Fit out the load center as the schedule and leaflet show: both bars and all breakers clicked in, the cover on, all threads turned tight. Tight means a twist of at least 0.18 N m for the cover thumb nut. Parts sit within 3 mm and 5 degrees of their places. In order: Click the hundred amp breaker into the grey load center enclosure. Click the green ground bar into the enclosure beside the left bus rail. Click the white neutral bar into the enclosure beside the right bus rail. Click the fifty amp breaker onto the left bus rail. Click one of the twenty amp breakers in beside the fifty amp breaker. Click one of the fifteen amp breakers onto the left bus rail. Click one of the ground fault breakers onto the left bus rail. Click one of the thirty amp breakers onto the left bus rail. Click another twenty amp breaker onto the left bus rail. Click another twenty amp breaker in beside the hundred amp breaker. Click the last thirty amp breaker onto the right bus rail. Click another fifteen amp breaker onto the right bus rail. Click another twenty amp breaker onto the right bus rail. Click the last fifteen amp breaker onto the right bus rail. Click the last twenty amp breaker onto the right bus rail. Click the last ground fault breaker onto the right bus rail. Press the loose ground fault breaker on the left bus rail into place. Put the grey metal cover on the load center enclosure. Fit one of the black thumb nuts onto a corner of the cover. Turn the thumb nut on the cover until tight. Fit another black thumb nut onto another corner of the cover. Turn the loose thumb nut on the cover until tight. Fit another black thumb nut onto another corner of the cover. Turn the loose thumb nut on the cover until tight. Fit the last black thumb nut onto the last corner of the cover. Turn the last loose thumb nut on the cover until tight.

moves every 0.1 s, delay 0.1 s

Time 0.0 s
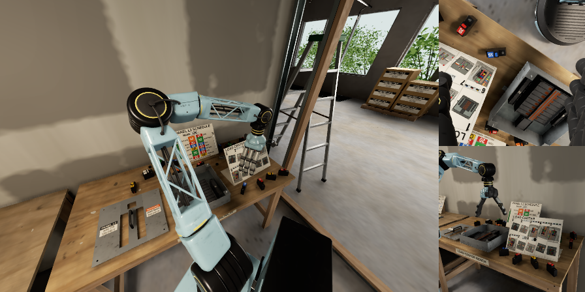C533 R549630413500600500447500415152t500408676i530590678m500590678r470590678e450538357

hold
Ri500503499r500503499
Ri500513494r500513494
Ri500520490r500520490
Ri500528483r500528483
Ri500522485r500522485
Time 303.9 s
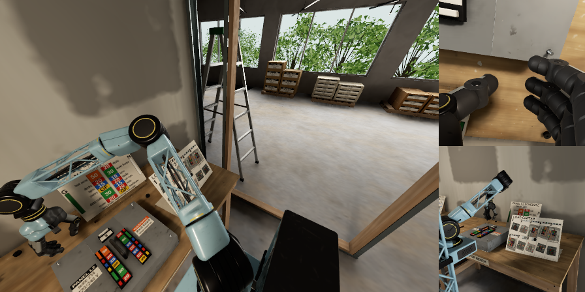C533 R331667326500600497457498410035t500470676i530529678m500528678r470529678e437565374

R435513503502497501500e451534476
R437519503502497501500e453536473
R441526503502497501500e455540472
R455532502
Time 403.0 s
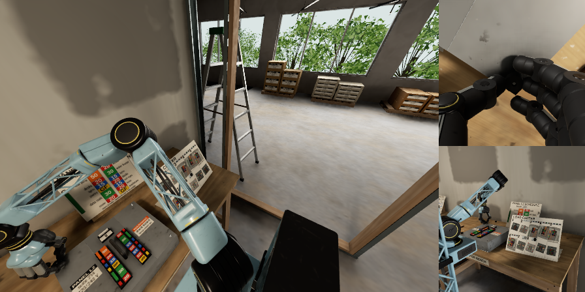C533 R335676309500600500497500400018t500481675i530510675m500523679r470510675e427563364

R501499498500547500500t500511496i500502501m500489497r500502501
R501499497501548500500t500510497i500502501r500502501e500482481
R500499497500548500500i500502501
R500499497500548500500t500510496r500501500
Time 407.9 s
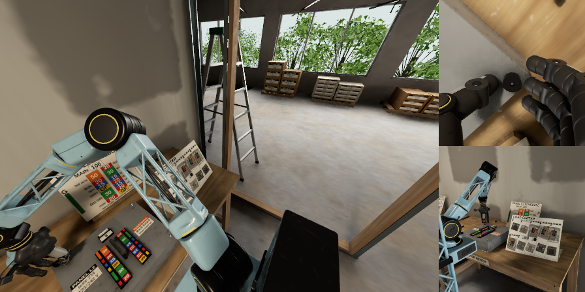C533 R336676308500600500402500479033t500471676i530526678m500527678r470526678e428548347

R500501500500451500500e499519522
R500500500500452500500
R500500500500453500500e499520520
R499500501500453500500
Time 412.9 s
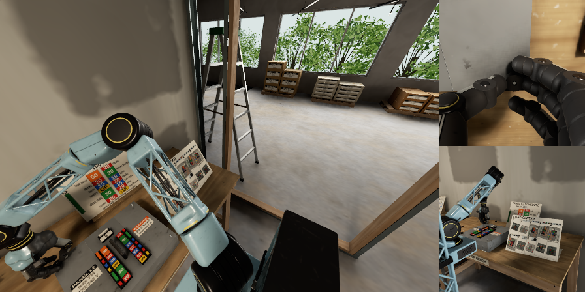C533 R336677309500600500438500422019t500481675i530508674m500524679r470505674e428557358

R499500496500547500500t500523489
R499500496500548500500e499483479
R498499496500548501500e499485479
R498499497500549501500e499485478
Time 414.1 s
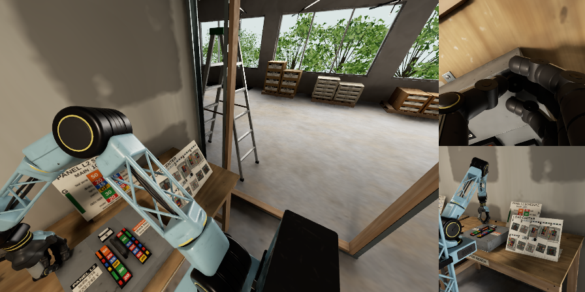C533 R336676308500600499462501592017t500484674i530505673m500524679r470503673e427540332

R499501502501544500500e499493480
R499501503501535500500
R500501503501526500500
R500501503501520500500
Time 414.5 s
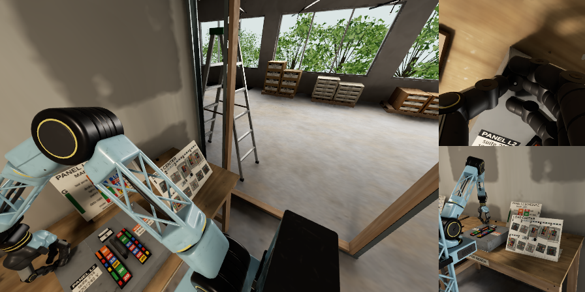C533 R335676307500600499517500599017t500484674i530505673m500525680r470503673e426537324

R501502503500513500500
Rt500518492m500475490
Ri500499500m500474490
Rt500514494m500480493r500499500
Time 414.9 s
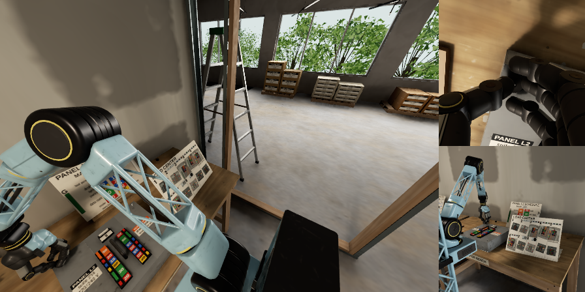C533 R334675308499600499531501595009t500491671i530505673m500523680r470503673e426536322

Rt500515493
Rt500511495i500502501m500482493r500502501
Rt500497501i500511504m500491496r500512504
Rt500483504i500521505m500501498r500522505
Rt500479505i500521504m500504498r500522504
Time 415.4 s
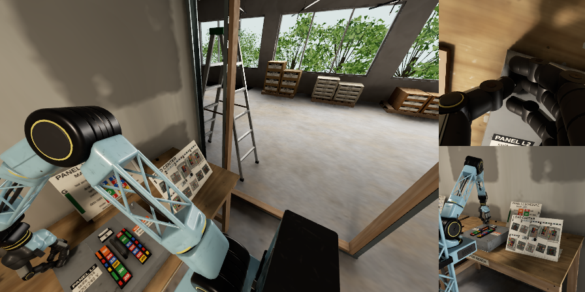C533 R334675308499600499532501595009t500491671i530507674m500524680r470505674e426536322

R503504499501500499500t500477505m500506499
Rt500477506m500504500
Rt500485503
Rt500498500
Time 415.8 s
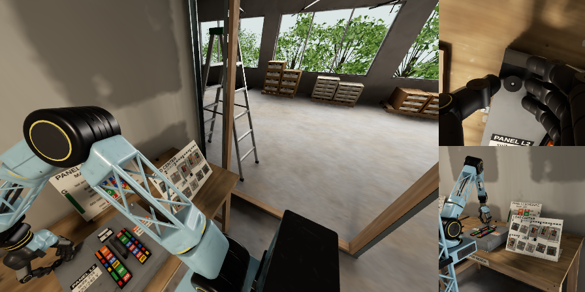C533 R335676308500600500532500595034t500470676i530527678m500528678r470526678e426536322

Rt500504499
R500500500500499500500
hold
R501500500500499500500t500502500
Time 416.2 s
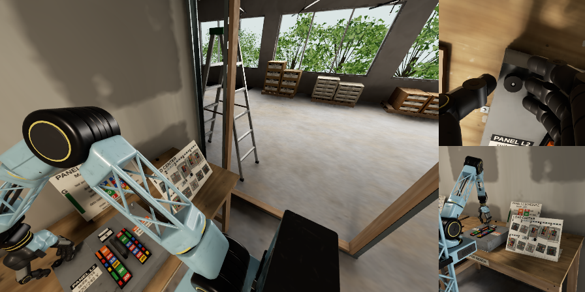C533 R335676308500600500532500595036t500468676i530528678m500528678r470527678e426536321

hold
hold
R500499500r500501500
R500497500i500501500m500501500
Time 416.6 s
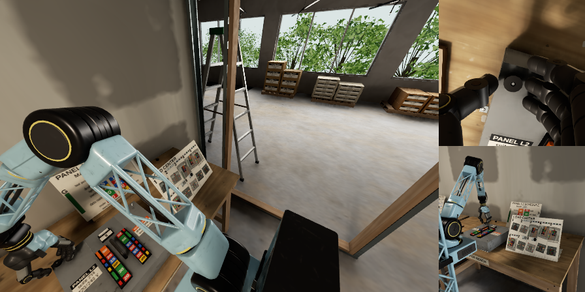C533 R335676308500600500531500595034t500470676i530528678m500528678r470527678e426536321

R500493500t500499500
R500483501r500501500
R500473501
R500468500e514489499
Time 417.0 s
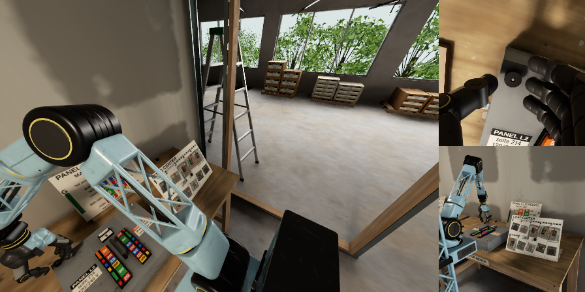C533 R335671308500600500531500595036t500469676i530528678m500528678r470528678e428534321

R500470500e512490500
R500482500
hold
hold
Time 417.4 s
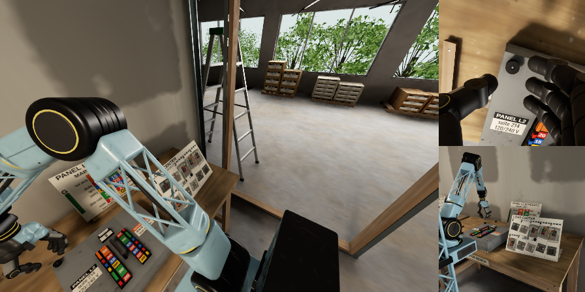C533 R335662308500600500531500595036t500469676i530528678m500529678r470529678e432530320

hold
Ri500501500r500501500
Rt500491503i500514503m500509502r500513503
Rt500471506i500545503m500529505r500545503
Rt500451503i500577490m500546503r500576491
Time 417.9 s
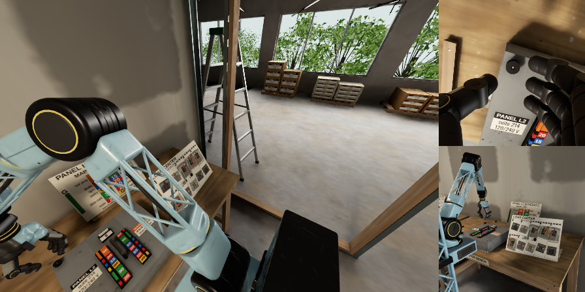C533 R335662308500600500531500595039t500468677i530531679m500530679r470531679e432531320

Rt500447497i500572482m500547498r500573482
Rt500464495i500547481m500536495r500547481
hold
Rt500489496i500514489r500514489
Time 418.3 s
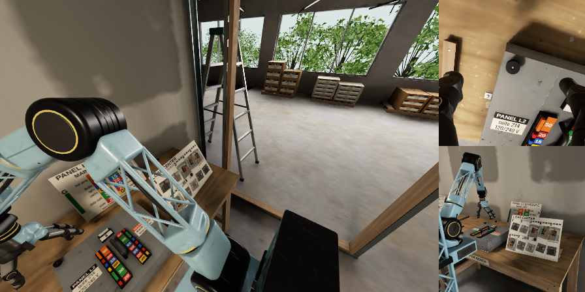C533 R335662308500600500531500595142t500416679i530611668m500582680r470611668e432531320

Rt500494498
R498500501t500498499m500499500
R485503502501502501500t500504500m500495500
R469506503501505503500t500508500m500492500
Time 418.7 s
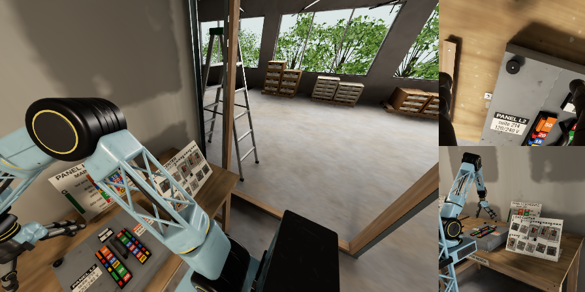C533 R335662308500600500531500595152t500408676i530624658m500590679r470624658e432531321

R452510503502510505500t500510499m500491499
R442511504503515508500t500510499m500490499
R437512504505518510500t500509499m500490499e465527483
R436513504507520511500t500508500m500490500e465528478
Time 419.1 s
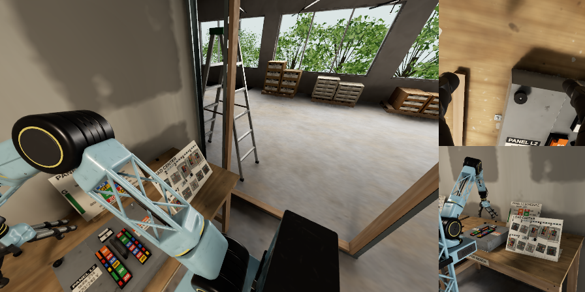C533 R317665310494600503543500590136t500419676i530625657m500578678r470625657e422538318

R436513504508522511500t500507500m500490500e464531471
R436513504509522511500t500506500m500489500e463535465
R437515504510521511500t500507500m500489500e462541463
R440517505510520510500t500507500m500488500e462548462
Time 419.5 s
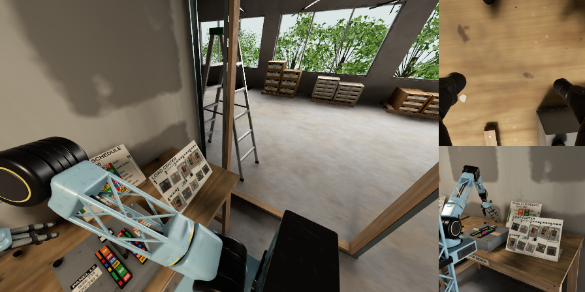C533 R291670312484598515568499574115t500427676i530625657m500566678r470625657e406552308

R447520507509517508500t500508500m500488500e465551461
R455522508508514506500t500509500m500488500e469553466
R463523509507512505500t500509500m500489500e473553477
R474525510505508504500t500509500m500489500
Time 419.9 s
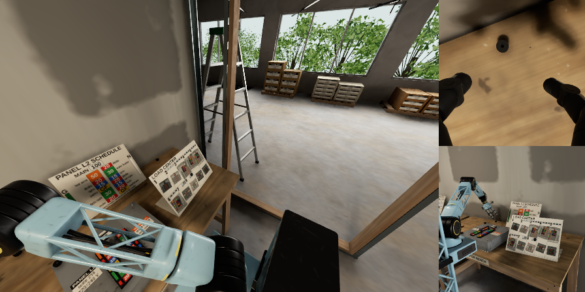C533 R270678315481593531584499555093t500435676i530625657m500551678r470625657e391573294

R484524509504505503500t500509500m500488500
R494514507t500509500m500488500
Rt500509500m500488500
Rt500510500m500495500
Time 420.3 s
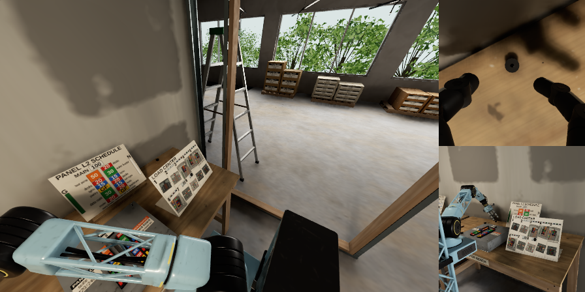C533 R262687318481591537588499547069t500445676i530625657m500538678r470625657e385588291

R501499500500500501500t500511500m500495500
R500501500t500512500m500497500
Rt500512500m500497500
Rt500512500
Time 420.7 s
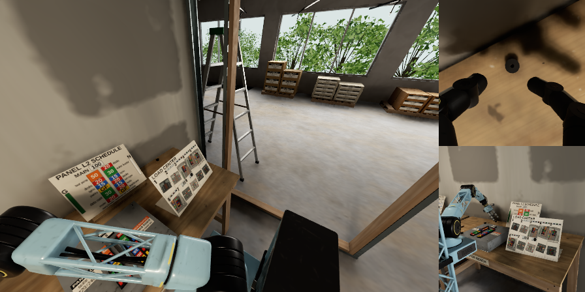C533 R262687318480591537588500547051t500456676i530625657m500530678r470625657e385587291

Rt500504499i500499501m500493499r500499501
Rt500512497i500494505m500480494r500494505
Rt500503499i500500501m500501500r500501500
R498508504t500503500i500501499
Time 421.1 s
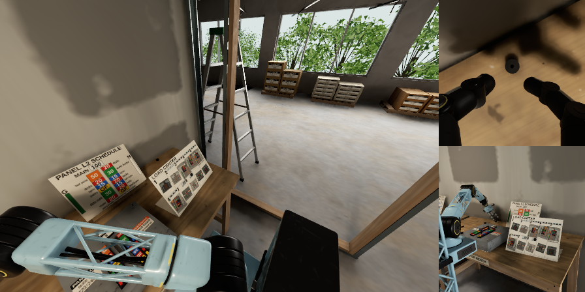C533 R262687318480591537588500547033t500466676i530623658m500522677r470623658e385587291

R496518509m500511503r500503497
R494526512
R494526512
R496520509
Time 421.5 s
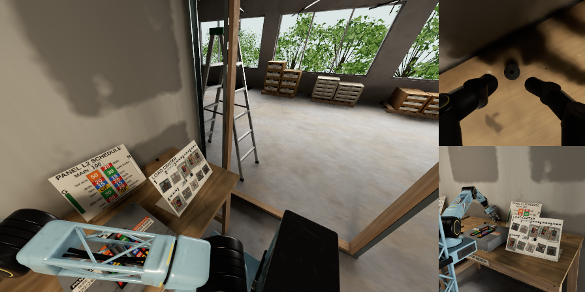C533 R260693321481591537588500547035t500469675i530624657m500528678r470624657e384593292

R497514506
R498507503
hold
hold
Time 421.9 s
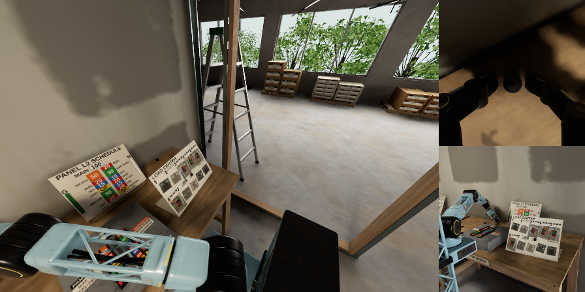C533 R259699324480591537588500547035t500470675i530624657m500528678r470624657e382599294

R500501500t500501501m500497500
R500499500t500505501m500494500
Rt500508500m500491500
Rt500510500m500495500
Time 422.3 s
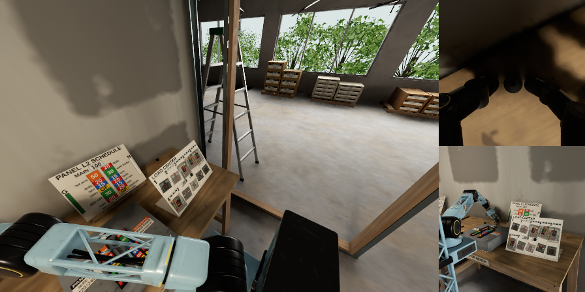C533 R259699324480591537588500547032t500471676i530624657m500526678r470624657e382599294

Rt500505500m500495500
Rt500500499m500498500
Rt500507497i500497503m500485495r500498502
Rt500516493i500493506m500473488r500495504
